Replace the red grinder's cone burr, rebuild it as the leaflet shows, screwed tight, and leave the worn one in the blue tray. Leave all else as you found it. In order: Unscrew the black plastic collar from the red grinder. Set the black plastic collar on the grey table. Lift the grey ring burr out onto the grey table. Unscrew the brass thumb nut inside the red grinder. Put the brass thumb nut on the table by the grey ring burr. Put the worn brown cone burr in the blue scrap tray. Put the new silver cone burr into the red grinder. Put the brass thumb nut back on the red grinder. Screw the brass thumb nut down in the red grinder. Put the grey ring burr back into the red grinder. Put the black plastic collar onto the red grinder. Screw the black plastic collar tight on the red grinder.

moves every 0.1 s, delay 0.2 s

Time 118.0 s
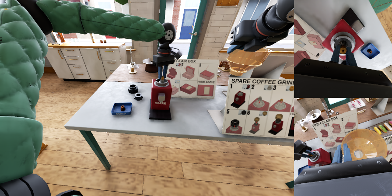C536 R584522357515560578598500481007e680547278 L523565385500600500407500464019e400493358

L499501499500558500500
L499501499500559500500e501523511
L499501499500559500500
L499501499500560500500e502521510
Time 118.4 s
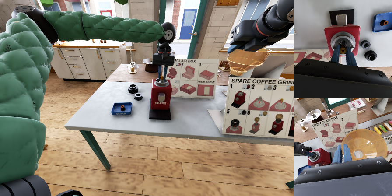C536 R584522357515560578598500481007e680547278 L523565385500600500410500543019e398501361

L499501499500559500500
L499501499501559500500e502521509
L499501499500559500500
L499501499500560500500e503521509
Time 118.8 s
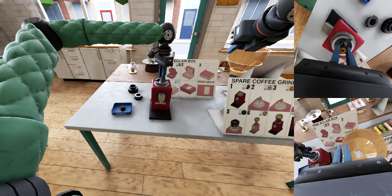C536 R584522357515560578598500481007e680547278 L522565385500600500471500596019e398509364

L499501499500560500500
L499501499500559500500e504520508
L499501499500559500500e503519507
L499501499501560500500
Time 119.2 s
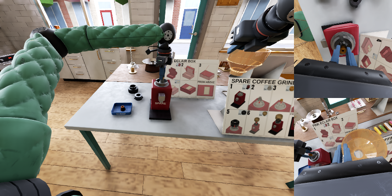C536 R584523357515560578598500481007e680547278 L522565386500600500551500586019e398516367

L499501499501560500500e505519507
L499501499500560500500e504517506
L499501499500559500500
L499501499500559500500e504518506
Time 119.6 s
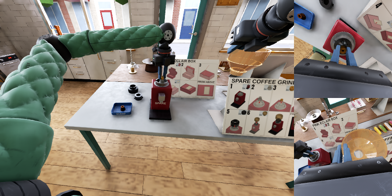C536 R584522357515560578598500481007e680547278 L522565386500600500598500520019e398522369

L499501498500559500500
L499501498500560500500e504516505
L499501498500555500500
L499501499500536500500
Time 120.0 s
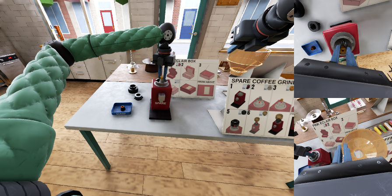C536 R584522357515560578598500481007e680547278 L523565386500600500581500441019e398527370

L499501499500516500500
hold
hold
L499501499500500500513
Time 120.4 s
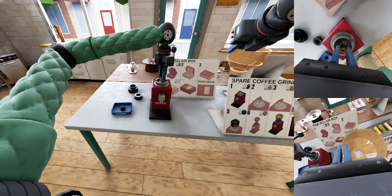C536 R584522357515560578598500481007e680547278 L523565386500600500550500413019e399530371

hold
hold
hold
L499498499500497500500
L499498498500479500500e502496500
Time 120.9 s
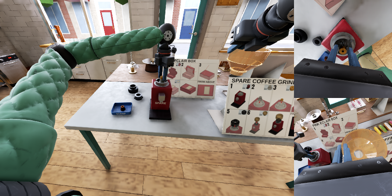C536 R584522357515560578598500481007e680547278 L523565385500600500550500413032e399531371

L499498499500458500500
L498498499500446500500e500490498
L498499499500445500500
L499498499500445499500e501490498
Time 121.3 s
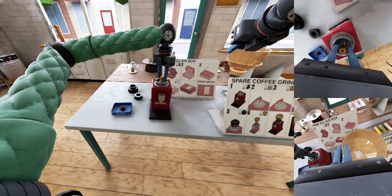C536 R584522357515560578598500481007e680547278 L523565385500600500579500438032e399529371

L499499499500444500500
L498498499500444500500e502489498
L499499499500445500500
L499498499500444500500e503490498
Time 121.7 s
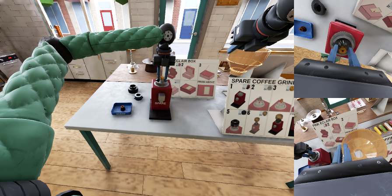C536 R584522357515560578598500481007e680547278 L523565385500600500599500512032e398524369

L499498499500444500500
L499498500500444499500e502488497
L498499500500445499500
L498498499500445500500e503488497
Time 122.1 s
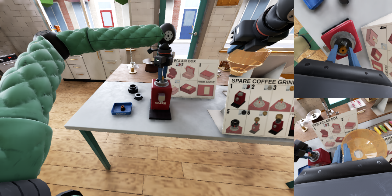C536 R584522357515560578598500481007e680547278 L523565385500600500561500579032e398518368

L499499498500444500500
L500498499500444500500e505485496
L499498499500445500500
L498497499500445500500e504486496
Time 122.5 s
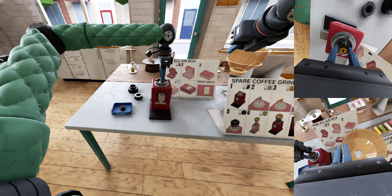C536 R584522357515560578598500481007e680547278 L523566385500600500488500599032e398512366

L499499499500445499500
L499499500500445499500e505487496
L499499499500445499500
L499497499500444500500e506483495
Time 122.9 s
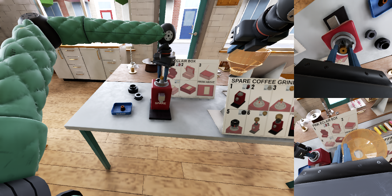C536 R584522357515560578598500481007e680547278 L523565385500600501422500562032e398506363

L499498499500444500500
L498498499500445500500e507484494
L498499499500446499500
L499498499500444499500e508482493
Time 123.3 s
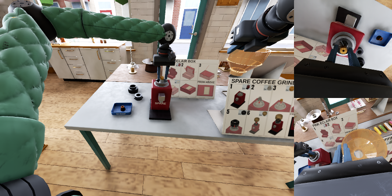C536 R584523357515560578598500481007e680547278 L523565385500600501401500488032e399498360

L499498499500444499500
L499498499500444500500e511480492
L498499499500448500500
L499498500500466500500
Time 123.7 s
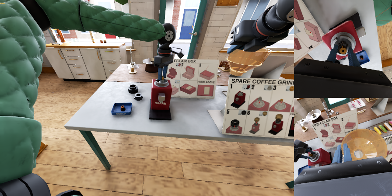C536 R584523357515560578598500481007e680547278 L523565385500600500438501422032e401490356

L499498499500487499500
hold
L498499499
L499499499500500500468
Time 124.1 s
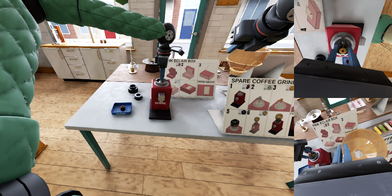C536 R584522357515560578598500481007e680547278 L523565386500600500474500404032e402485353

hold
hold
hold
L498499499500504500500
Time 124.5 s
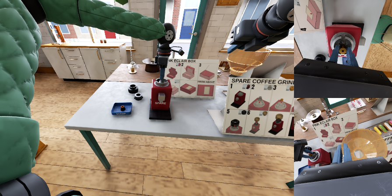C536 R584522357515560578598500481007e680547278 L523565385500600500474500403020e402485353

L499499499500522500500e502510508
L499499499500542500500
L499499499500554500500e499523514
L499499499501556500500
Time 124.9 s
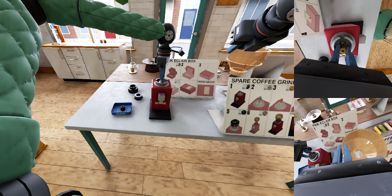C536 R584522357515560578598500481007e680547278 L523565385500600500456500410019e402486354

L499499500501556500500e498524513
L499499500500556500500
L499499500500555500500e500523512
L499499500500556500500
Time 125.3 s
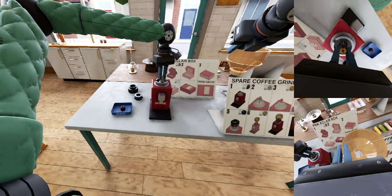C536 R584522357515560578598500481007e680547278 L523565385500600500405500468019e400494358

L499499500501556500500e501522511
L500499500501556500500
L500499500500555500500e502520510
L500499500500556500500
